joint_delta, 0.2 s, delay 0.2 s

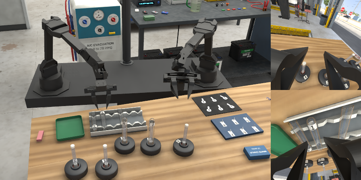R joints 45 15 97 -18 52 50, 426 -171 933, 38 3 -93, -8 100 0, 37. L joints 38 23 73 -57 32 -115, 618 152 1105, 92 -15 -37, -16 -99 0, 38. Camera 1476 -138 1713, -83 10 -55, 11 99 1

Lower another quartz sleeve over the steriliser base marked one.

R490542507493451508499
